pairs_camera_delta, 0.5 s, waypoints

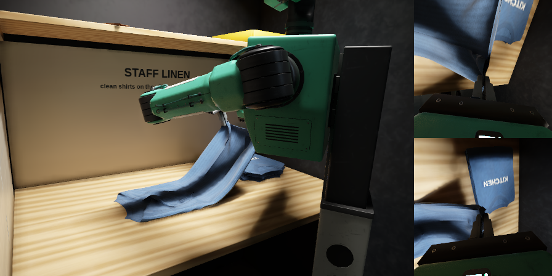R 85 -74 1356, 32 85 42, 77 -49 40, 4. L 207 -26 1172, 32 85 41, 78 -48 40, 4. Base. Camera 493, 4 -98 -21

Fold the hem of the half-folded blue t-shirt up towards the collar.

R: position x=+13 y=-2 z=+9 rotation rx=+0.1 ry=+0.1 rz=-0.3 grip=-2 | L: position x=+14 y=-2 z=+9 rotation rx=+0.2 ry=+0.0 rz=-0.1 grip=-2 | base forward=+0 left=+0 turn_left=+0.0
